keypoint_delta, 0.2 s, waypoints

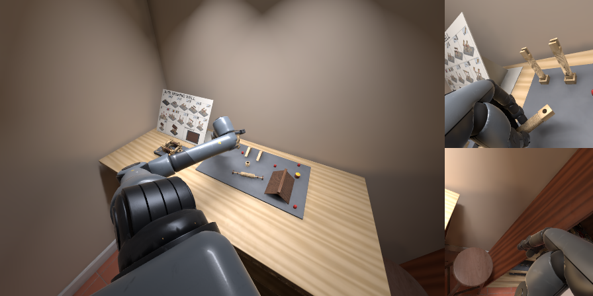R 562 261 -78, 0 100 0, 87 0 50, 96, tips 17 -13 122, 29 106 123, 6 107 125, -18 107 121. L -10 503 619, 0 100 0, 29 0 -96, 9, tips 17 -34 123, 25 -59 125, 6 -59 124, -13 -41 57. Base. Head 60 39. Camera 1400, 0 63 78, 100 0 0

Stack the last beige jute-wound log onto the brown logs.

R500499501500500500500500500 L436494510499500510497500490t502483494i499509496m500508497r500500500 B500500500
